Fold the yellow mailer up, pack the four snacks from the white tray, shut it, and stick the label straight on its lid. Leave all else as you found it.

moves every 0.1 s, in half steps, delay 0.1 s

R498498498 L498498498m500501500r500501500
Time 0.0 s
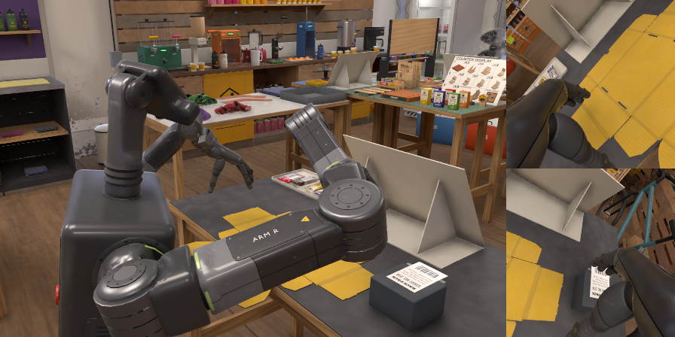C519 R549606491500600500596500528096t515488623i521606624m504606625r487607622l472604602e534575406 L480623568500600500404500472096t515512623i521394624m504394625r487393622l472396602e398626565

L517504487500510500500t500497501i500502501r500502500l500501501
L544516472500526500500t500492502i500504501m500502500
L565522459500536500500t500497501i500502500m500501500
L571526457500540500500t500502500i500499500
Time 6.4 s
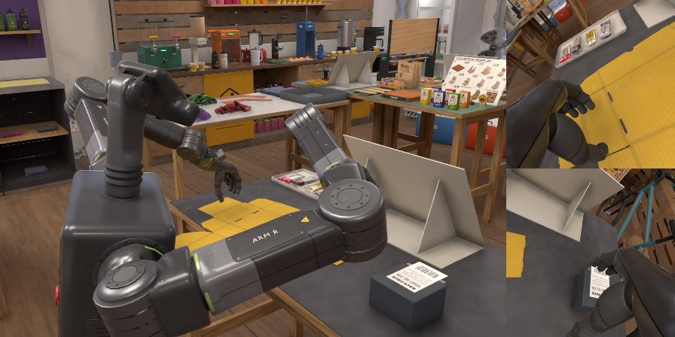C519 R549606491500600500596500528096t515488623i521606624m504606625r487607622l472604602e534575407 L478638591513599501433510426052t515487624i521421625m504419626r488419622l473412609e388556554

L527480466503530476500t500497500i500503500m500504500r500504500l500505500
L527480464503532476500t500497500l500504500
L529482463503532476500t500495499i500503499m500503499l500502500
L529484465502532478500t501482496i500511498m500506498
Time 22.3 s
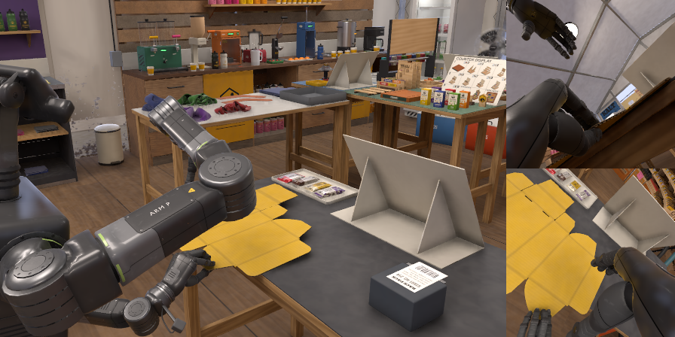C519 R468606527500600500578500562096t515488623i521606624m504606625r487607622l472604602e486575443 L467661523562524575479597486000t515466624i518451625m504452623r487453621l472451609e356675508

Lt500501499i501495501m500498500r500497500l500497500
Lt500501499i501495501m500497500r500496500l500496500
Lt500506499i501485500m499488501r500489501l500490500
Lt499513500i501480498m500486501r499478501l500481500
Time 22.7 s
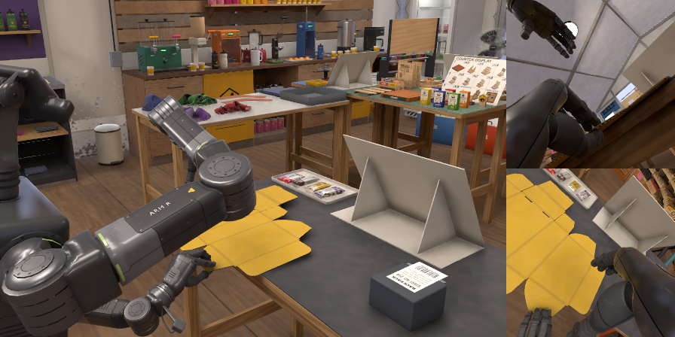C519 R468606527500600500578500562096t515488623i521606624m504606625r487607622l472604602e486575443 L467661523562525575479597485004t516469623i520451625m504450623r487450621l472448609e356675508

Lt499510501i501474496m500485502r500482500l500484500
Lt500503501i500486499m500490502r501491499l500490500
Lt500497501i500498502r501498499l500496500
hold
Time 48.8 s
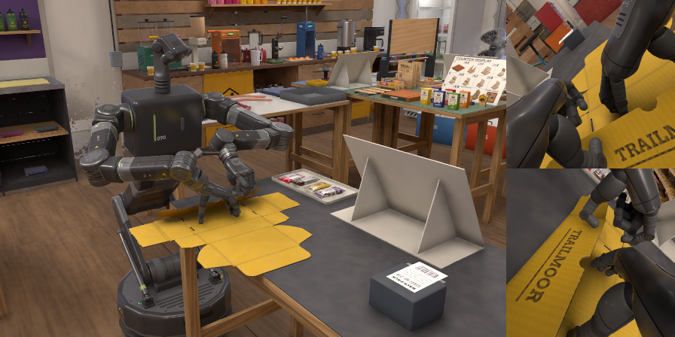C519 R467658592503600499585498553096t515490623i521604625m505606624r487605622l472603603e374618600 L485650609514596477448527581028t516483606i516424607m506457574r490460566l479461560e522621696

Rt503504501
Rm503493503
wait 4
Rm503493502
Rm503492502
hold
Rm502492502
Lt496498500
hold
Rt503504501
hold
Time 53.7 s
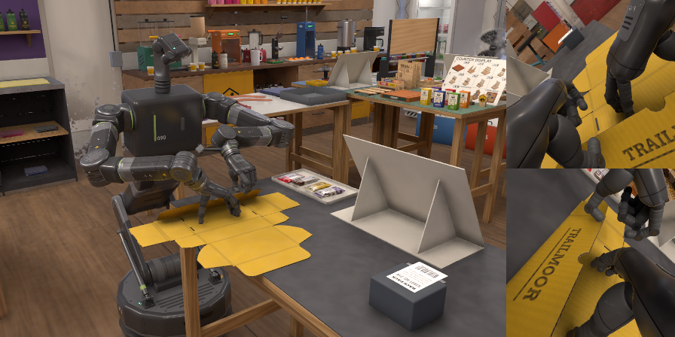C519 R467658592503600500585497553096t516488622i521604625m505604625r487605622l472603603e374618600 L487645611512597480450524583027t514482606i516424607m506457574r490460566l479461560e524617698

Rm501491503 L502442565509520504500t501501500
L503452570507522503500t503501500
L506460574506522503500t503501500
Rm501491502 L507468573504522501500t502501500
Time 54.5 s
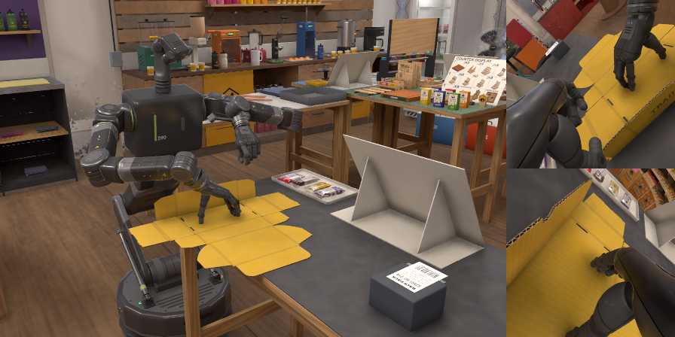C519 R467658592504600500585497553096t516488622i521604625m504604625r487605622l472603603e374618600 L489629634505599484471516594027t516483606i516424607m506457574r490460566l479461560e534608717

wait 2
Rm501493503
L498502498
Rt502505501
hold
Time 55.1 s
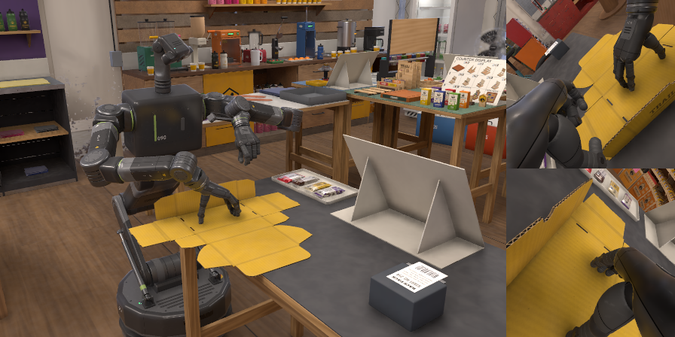C519 R467658592504600500585497553096t516488622i521604625m504604625r487605622l472603603e374618600 L488630634505599485471516594027t516483606i516424607m506457574r490460566l479461560e534608717

Rm501493502
hold
Rm501493502
hold
Lt500501502i500498504m500500502
Rm501494502 Lt502506510i500491512m499498515r500501505l500501501
Lt502516516i502480517m498481539r499495532l502504516
Lt499524514i503476511m498457546r495466553l498486541
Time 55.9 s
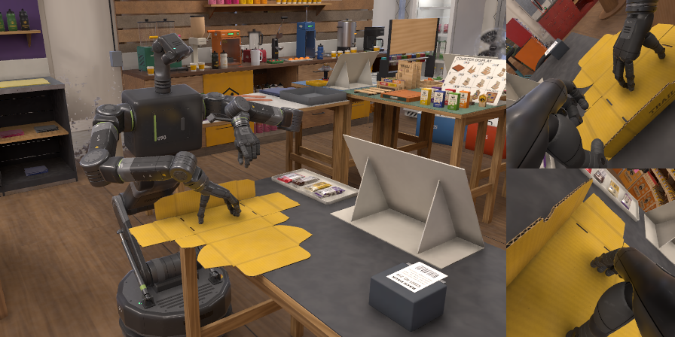C519 R467658592504600500585497553096t516488622i521604625m504604625r487605622l472603603e374618600 L488630634504599485471516594035t517486613i516417617m505456585r490461570l479462561e534608717

Lt498521506i505486504m499448532r498442546l493451545
Lt499512500m500461511r499444521l492437525
Lt499506499i502497500m500478501r499470503l494454502
Rt501505501 Lm500488500r500486498l500481494
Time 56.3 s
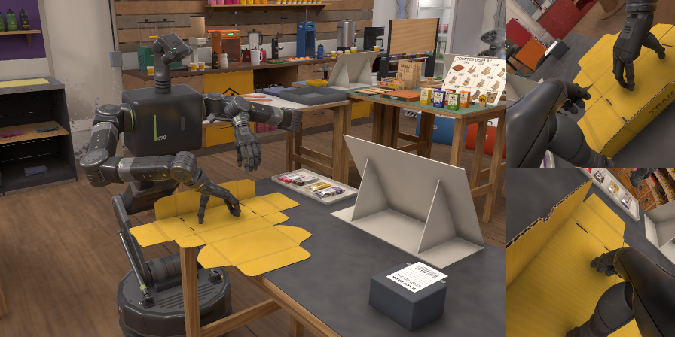C519 R467658592504600500585497553096t516488622i521604625m504604625r487605622l472603603e374618600 L488630634504599485471516594095t516510623i521398625m504403625r488404623l472409609e534608717

Lr500492499l500492496
Ll500493496
Rm501494502
hold
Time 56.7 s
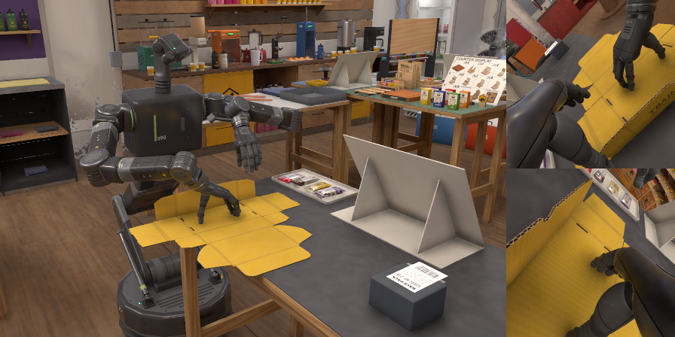C519 R467658592504600500585497553096t516489622i521604625m504604625r487605622l472603603e374618600 L488630634505599485471516594096t515512623i521395624m504394626r488393622l472398604e534608717

hold
hold
hold
hold
hold
Rm501495502
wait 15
Rt501505501 L500500502500500502500l500501500
L501502515498502510500t500494501i500505501m500506499r500506500l500506503
L505506527495504517500t500489501i500511501m500512499r500512500l500510504e513504559
L509508536492504521500t500487501i500514501m500512500r500512500l500512504
L509510538492506523500t500487500i500511500m500512500r500511500l500506502
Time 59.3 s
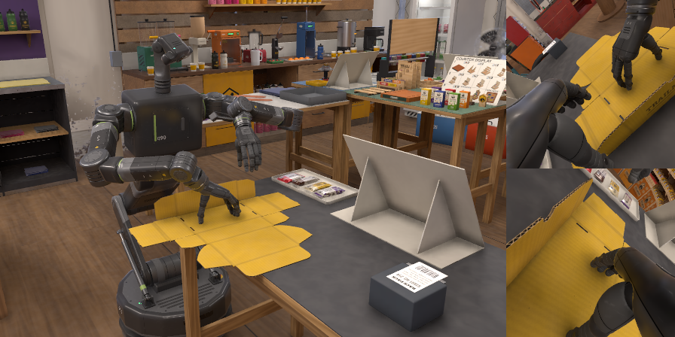C519 R467658592504600500585497553096t516489622i521604625m504605625r487605622l472603603e374618600 L488630636498599483472516595091t515506624i521401626m504400625r488400622l473406607e535609723

L507510536494506523500t500487500i500511500m500513500r500512500l499503500
L508510534494506523500t500495500i500501500m500502500r500507500l499496499
L508510534494504523500t501482499i500509500m500505500r500506500l499499499
L508514534494504521500t500497500i500503500m500504500l499498499
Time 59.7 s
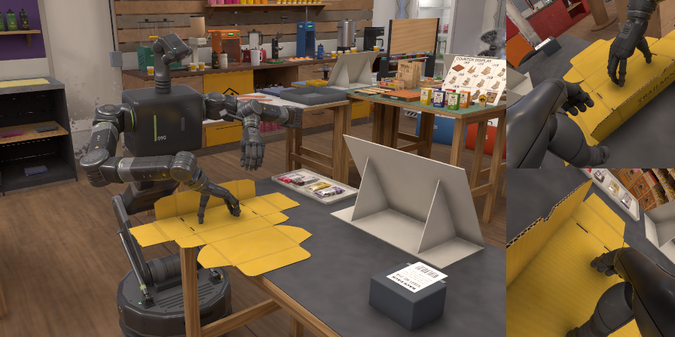C519 R467658592504600500585497553096t516489622i521604625m504604625r487605622l472603603e374618600 L489632644482596478473517595063t515492624i521414626m504414625r488414622l473416611e537610740

L507516530492504519500t500490500i500505500m500505500l500500499
L506518523495504515500t499505500i500500499l500498499
L503520515496502511500l499497498
Rt501505501 L502524509499502508500i500499500l499497498
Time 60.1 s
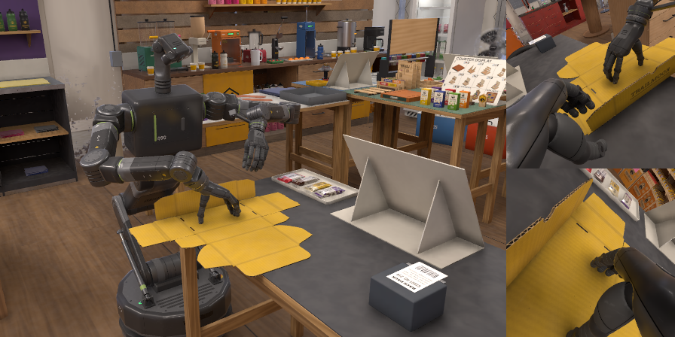C519 R467658592504600500585497553096t516489622i521604625m504604625r487605622l472603603e374618600 L490635651468591474473517595050t515483624i521419625m504418625r488417622l474418611e535609755

L501536504l499497498
L502546500t500501500l499497498
L501554496l499497498
L501556494l499496498
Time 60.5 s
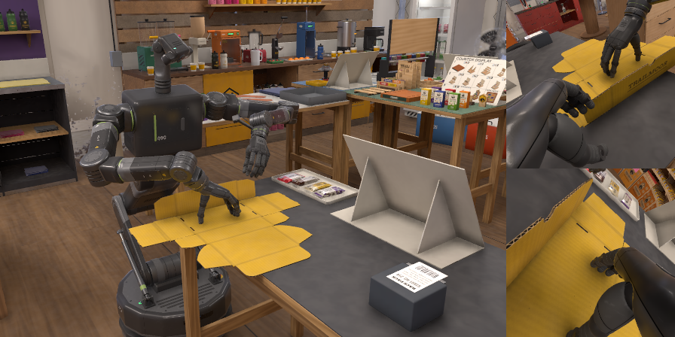C519 R467658592504600500585497553096t515489622i521604625m504604625r487605622l472603603e374618600 L490642652465590474473517595055t515488624i521418625m504418625r488417622l473419611e534610759

L501558494l499496498
L504556491l499496498
L516534470l499496498
Rm501495502 L523512452500498500500l499497498
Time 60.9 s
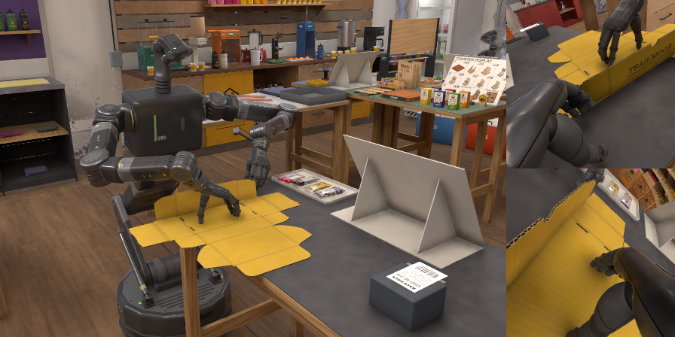C519 R467658593504600500585497553096t515489622i521604625m504604625r487605622l472603603e374618600 L491654651465590474473517595055t515488624i521418625m504418625r488417622l473418611e533614759

Rt501505501 L520500439500494500500l499497498
L508500436500490498500m500499500l499497498e504524438
L494500436503484493500m500498500l499496498
L479498437509478487500m500499500l499496498
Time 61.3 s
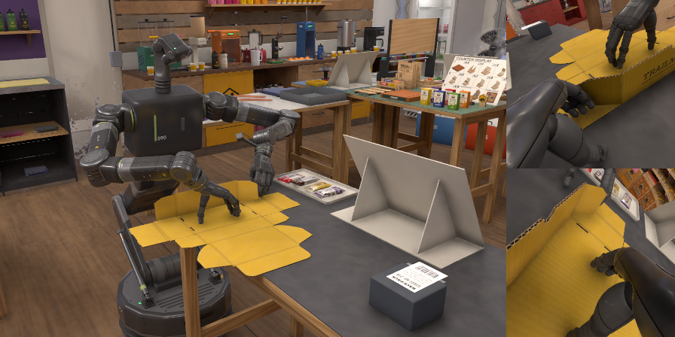C519 R467658593504600500585497553096t515489622i521604625m504604625r487605622l472603603e374618600 L494656640466590473470517594055t515488624i521418626m504418625r488417622l473419611e534619749

L468498445514474482500l499496498
L460496452517474477500l499496498
L455494461519478475500i501498500l499497498
L447492466521482474500l499497498
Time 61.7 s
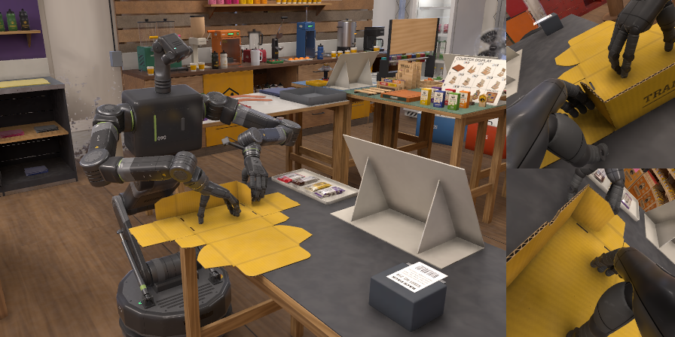C519 R467658593504600500585497553096t515489622i521604625m504604625r487605622l472603603e374618600 L489656629481595476456514589055t515488624i521419625m504417625r488417622l473418611e532626727

L440492474524486472500l499497498
L436492484521490474500t500497500i500502500m500503500r500503500l499493498
L455494491516496483500t500495500i500505500m500505500r500505500l499495498e466484422
Rt500505501 L476496497509500494500t500495500i500499500r500505500l499496498
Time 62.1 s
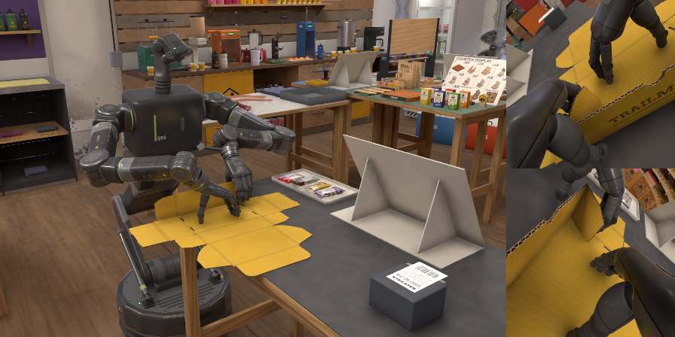C519 R467658592503600500585497553096t516489622i521604625m504604625r487605622l472603603e374618600 L479654624501599490449509585055t515488624i521418625m504418625r488417622l473418611e523627702

L492498500506500501500t500496500i500498500m500505500r500505500l499497498
L491498502506500503500t500496500m500505500r500505500l499497498
L492498500506500503500t500496500m500505500r500505500l499497498
L492498500m500505500r500505500l499492498
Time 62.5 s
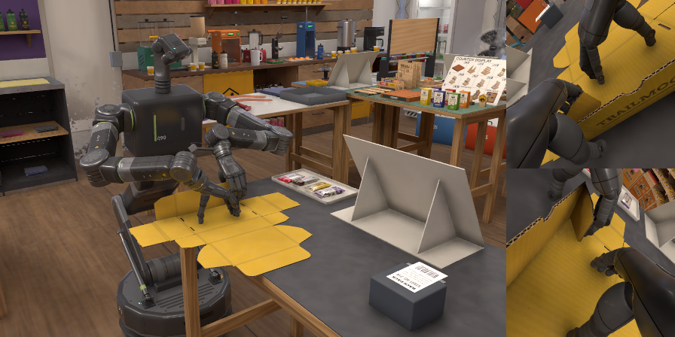C519 R467658592503600500585497553096t516489622i521604625m504605625r487605622l472603603e374618600 L475654624503600495448506586046t515482624i521418625m504425625r488424622l473417611e521625697

L496498499502500502500t500497500m500505500r500505500
L498498500t500497500m500505500r500505500
Lt500497500m500499500r500505500
L500500502t500497500m500499500r500505500
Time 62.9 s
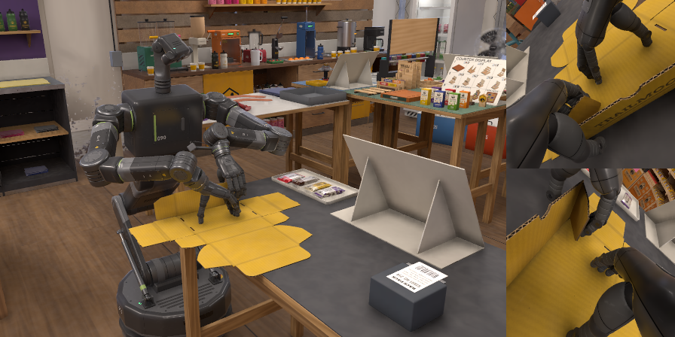C519 R467658592503600500585497553096t516489622i521604625m504605625r487605622l472603603e374618600 L474653624502600497448504586040t515478624i521418625m504430625r488430622l472410609e520625696

Lt500497500r500505500
Lt500497500r500506500
Lt500497500r500506500
L500500502t500497500r500506500
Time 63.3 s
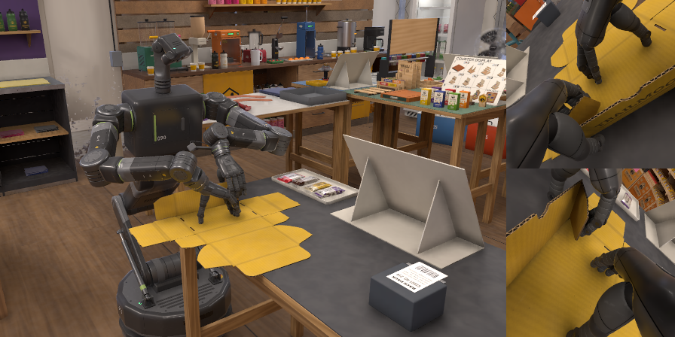C519 R467658592503600500585497553096t516489622i521604625m504605625r487605622l472603603e374618600 L474653624502600497448504586037t515475624i521417625m504429625r488437622l472410609e520625696

Lt500497500r500506500
Lt500497500r500503500
Lt500497500r500500499
Rm501494503 Lt499497500
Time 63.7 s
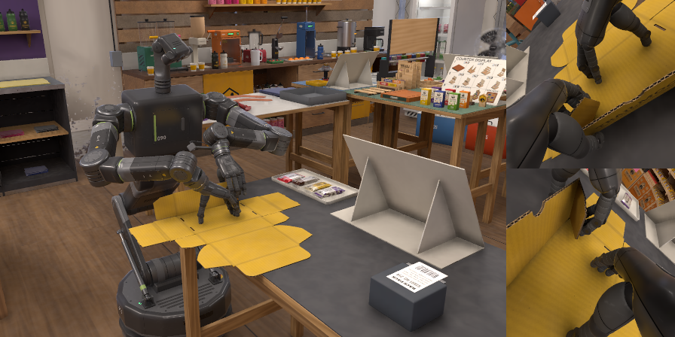C519 R467658592503600500585497553096t516489622i521604625m504605625r487605622l472603603e374618600 L474653625502600497448504586033t516471624i521417625m504429625r488443622l472410609e520625696

Lt499497500
L500500502
Lt500497500
Lt501492497i500506500m500503499r500487500
L500500500t502482493i500512499m500506498l500501500
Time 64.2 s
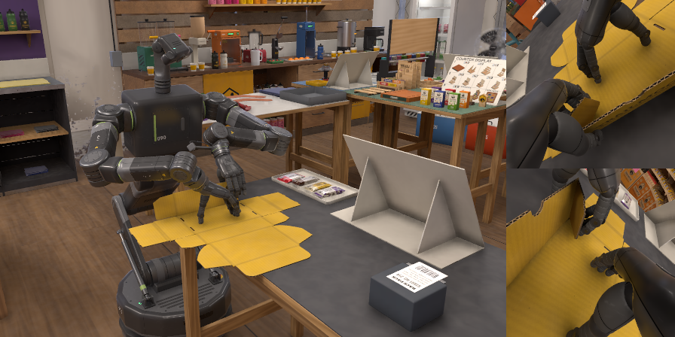C519 R467658592504600500585497553096t516489622i521604625m504605626r487605622l472603603e374618600 L474653625502600497448504586030t515468624i521417625m504429625r488441621l472409609e520625696

Lt503475489i500515498m500508497
Rm501494502 Lt502480491m500507498l500502500
L500498498t502484493i500508498m500509498r500504499l500503501
Rt500505501 L500496498500500500500t502487494i500508498m501509497
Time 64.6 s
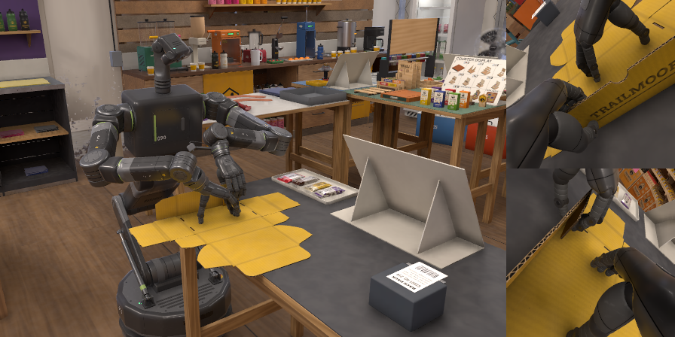C519 R467658592504600500585497553096t516489622i521604625m504605626r487605622l472603603e374618600 L473654625502600497449503586005t516453619i521431624m504434623r488429621l472411609e520625696

Lt502484493i499509498m501510497r500504499l500502501
Lt501491496i500504499m501508497r500502500l501500500
Rt499505501 Lt501490496i500505499m500510497
Li500506499r500501500l500499500
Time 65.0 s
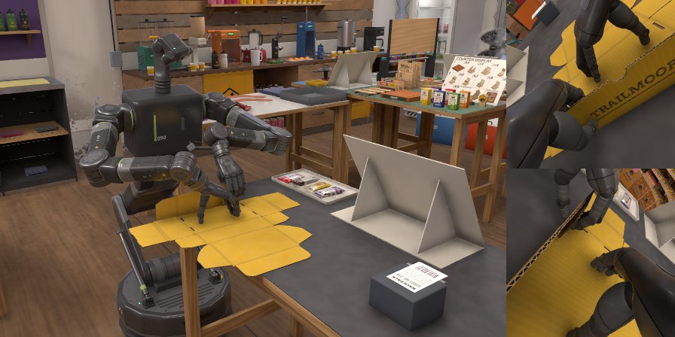C519 R467658592504600500585497553096t516489622i521604625m504605625r487605622l472603603e374618600 L473654625502600497449503586003t516453620i521433624m505436624r488434621l473413610e520625696

Lr500502500
Rm501494501 Lt501488495l500499500
Lt501487495i500506498m500510496l500499500
Lr500501500
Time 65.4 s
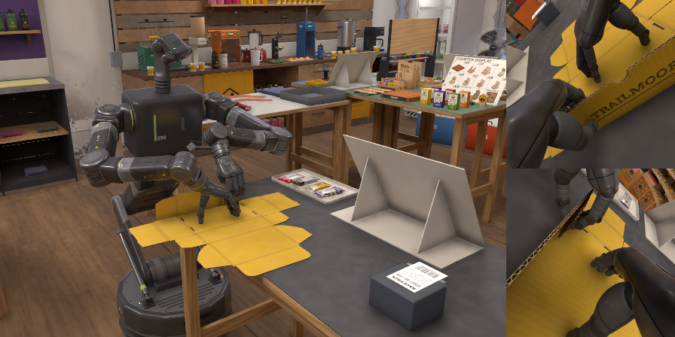C519 R467658592503600500585497553096t515489622i521604625m504604625r487605622l472603603e374618600 L473653625502600497449504586003t515454621i521434624m504437624r488435621l472412610e520625696

Li500507498r500501500
Lt501486494m501511496
Rm501494503 Lr500501500
Lr500501500
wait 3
Lt501485493i500509497m501512495r500502500
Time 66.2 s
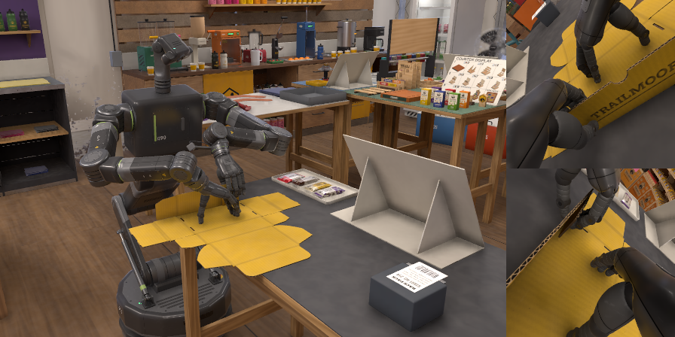C519 R467658592503600500585497553096t515489622i521604625m504605625r487605622l472603603e374618600 L473653625502600497449504586003t515454621i521434624m504437625r488437621l472412610e520625696

Lt502481491i500511496m501513494
Lt502482491r500503499
Lt501487494i499508498m500512495r500502500
hold
Lt501483492i499510497m500513495
Lt502479490i500512496m501513494r500503499
Lt503476487i500513495m501514493
hold
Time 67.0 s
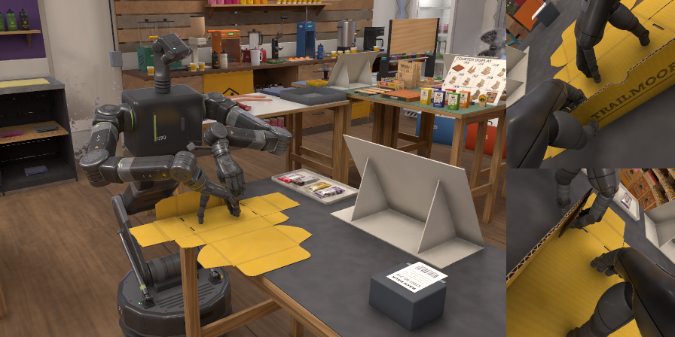C519 R467658592503600500585497553096t515489622i521604625m504605625r487605622l472603603e374618600 L473653625502600497449504586002t515454622i521435624m504438625r487439621l472412610e520625696

Lt503476487i500514495m501515493r500504499
hold
Rm502494503
hold
hold
hold
hold
Rt499505501m501494502 Lt502476488
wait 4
L502502498
Rm501494501
hold
hold
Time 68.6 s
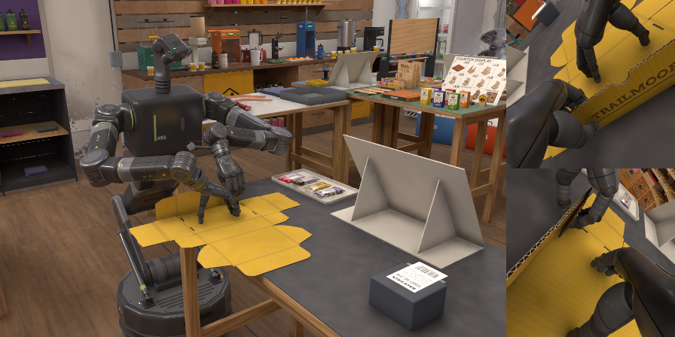C519 R467658593504600500585497553096t515489622i521604625m504605625r487605622l472603603e374618600 L473653625502600497449504586002t515454622i521435624m504438625r487439621l472412610e520625696

hold
hold
hold
Rm502493503
hold
hold
Lt502477488r501504498
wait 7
L502500498t501480490i499512496m501513494
L504498499t500491497i500505499m500506498r500502499
L505496497t500501500i500499500m500499500r500499500
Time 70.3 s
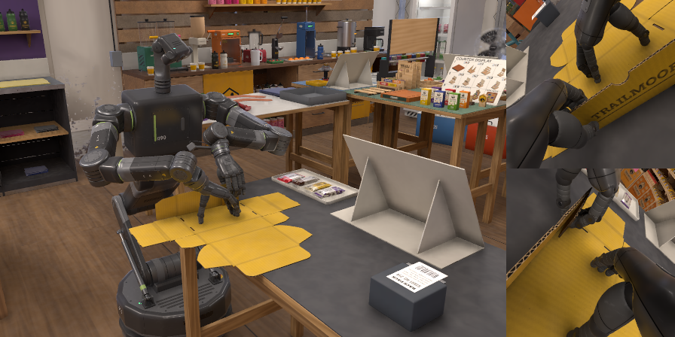C519 R467658592503600500585497553096t515489622i521604625m504605625r487605622l472603603e374618600 L473653625502600497449503586003t515454622i521436624m504438625r488439621l472412610e520625696

L507494497t500501500
L513488498t500501500i500498500m500498500r500498500l500498499
L516480499t499501499i500497500m500497500r500497500l500497499
L518476499t499503499i500495500m500495500r500495500l500494498
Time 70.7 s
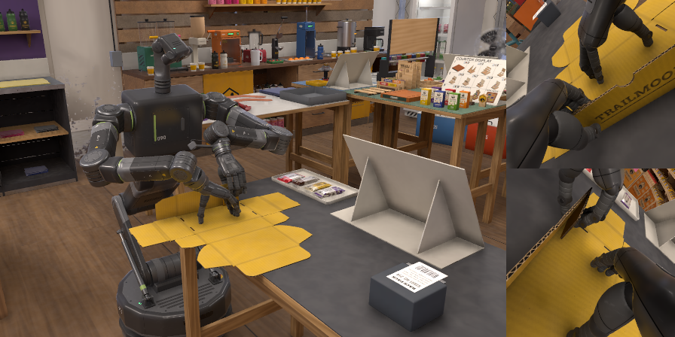C519 R467658592503600500585497553096t515489622i521604625m504605625r487605622l472603603e374618600 L475652625502600497449503586010t516459624i521433624m504436625r488438621l472413610e521624696

L520472500500502500500t499517500i500487501m500490500r500489501l500492497
L528452503500510500500t499524500i500481501m500489500r500488501l500489495
L536432505500518500500t500525499m500493500
L542432502500526500500t500510500i500495500l499494497
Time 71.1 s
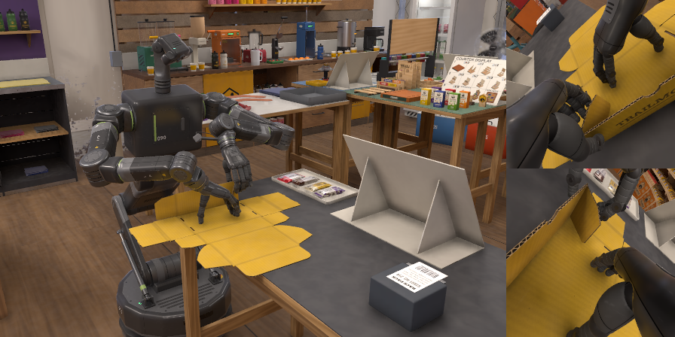C519 R467658592503600500585497553096t515489622i521604625m504605625r487605622l472603603e374618600 L480643625502600497452504588043t515479624i521416625m504425625r488426622l473405607e523621698

L545448498500530500500t500500501i500503500l499497499
L545466496500532500500i500505500l499499500
L546476494500532500500i500505500
L544480492500532500500i500504500l500502501e519484538
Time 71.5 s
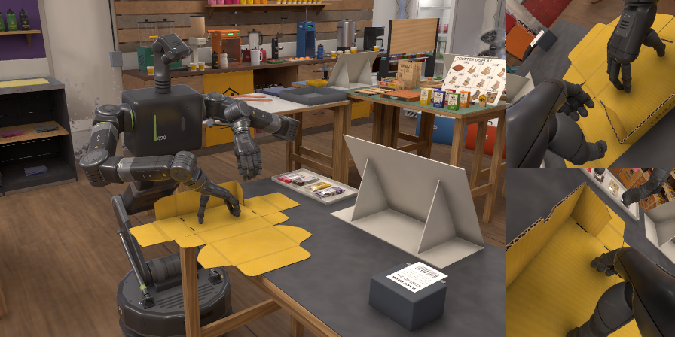C519 R467658592503600500585497553096t515489622i521604625m504605625r487605622l472603603e374618600 L489633625501600497472504596048t515483624i521417625m504424625r488424622l472402606e529615706

L540480493500530500500i500504500l500503501
Rt498505501 L525488495500520502500i500505500l500504502
L511496498r500499500l500503501
Rm501493503 Li500502500l500503501
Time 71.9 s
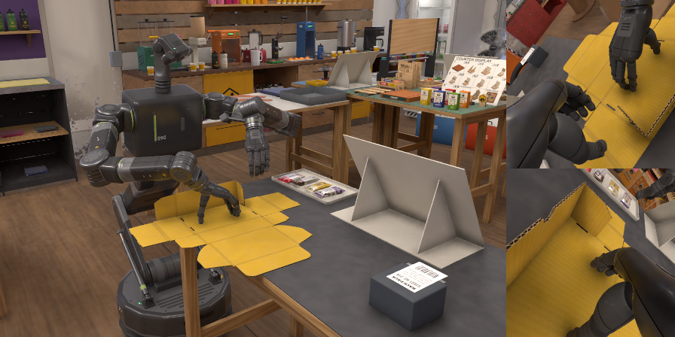C519 R467658592504600500585497553096t515489622i521604625m504604625r487605622l472603603e374618600 L496630624500600497490503599045t515483625i521423625m504424625r488424622l472406607e532612712

Ll501504501
Ll500504501
Ll500504501
Rm501493502 Ll500504501
Ll500504500
Ll500504500
hold
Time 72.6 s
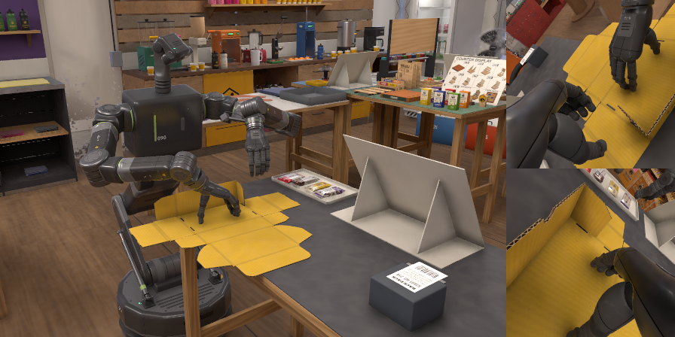C519 R467658593504600500585497553096t515488622i521604625m504604625r487605622l472603603e374618600 L496630624500600496490504599044t515483625i521424625m504424625r488423622l472415609e532612712

Lt500501500i500498501m500501500l500501500
Rm501494502 Lt500508501i499490502m500511495r500507498l500503500
Lt500518501i496480501m501525478r501526485l503519498
Lt500525499i495476498m502530459r502535465l507540481
Lt501521497i496482496m502517461r502526451l506540459
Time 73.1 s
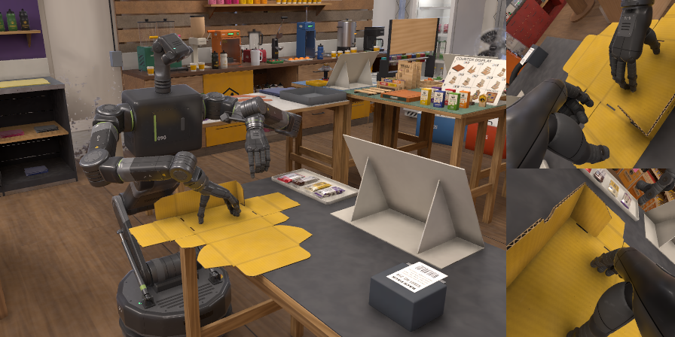C519 R467658593504600500585497553096t515489622i521604625m504604625r487605622l472603603e374618600 L496630624500600496490503599055t515496626i518407627m504444610r489442612l475430608e532612712

Lm501506474r501510462l502523458
Li499497499m500502492l502504472
Lt500502500m500501495r500500495l501499491
Ll501500498
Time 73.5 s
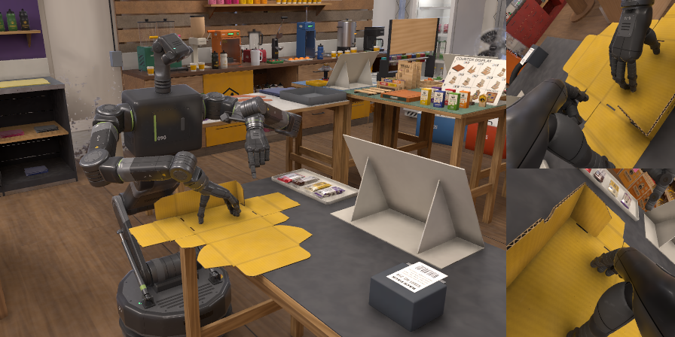C519 R467658593504600500585497553096t515489622i521604625m504604625r487605622l472603603e374618600 L496630624500600496490504599070t515512623i515397625m506457577r490460567l479462563e532612712

Ll501500498
hold
L503502496500504500500t500491501i500504501l500499498
L510506488498512500500t500485502i500509502
Rm501495502 L520510479498520500500t500485499i500511501
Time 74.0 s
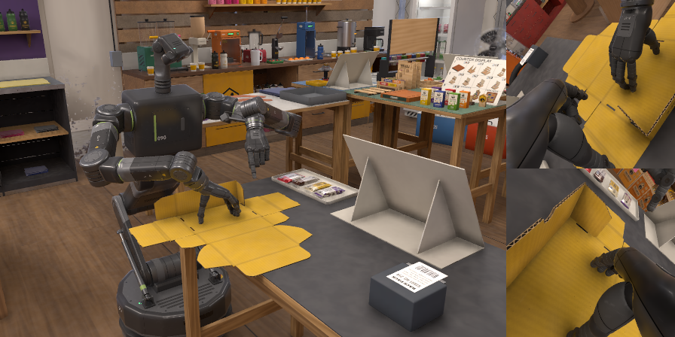C519 R467658593504600500585497553096t515489622i521604625m504604625r487605622l472603603e374618600 L496630624500600496491504599069t515510623i515396624m506456574r490460566l479462560e532612712

L523512474498522500500t500488494i500513497
L523512474498524502500t500489487i500511492
L523514474498524502500t500490485i500512485
L523514474498524502500t500496491i501511486
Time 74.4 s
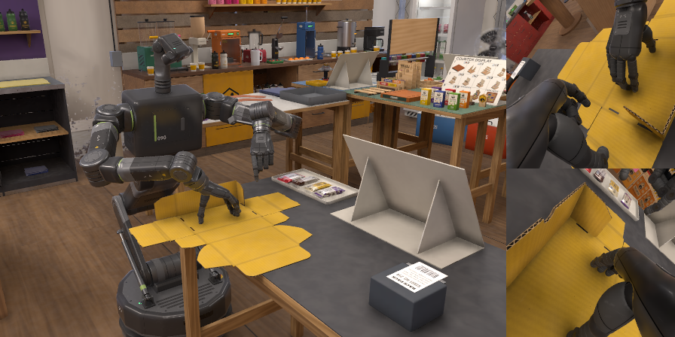C519 R467658593504600500585497553096t515489622i521604625m504604625r487605622l472603603e374618600 L500633619499600495506505600041t516491618i515413622m506456574r490460566l479461560e532614713

L523514476498524500500t500495494i500504493
L523512476498524500500t500498498i500501498
L523512474498524502500t500494499i500504500m500500499r500499498l500499499
Rm502495502 L523512474498524502500t500499499i500502498m501500500r500499500l500499500
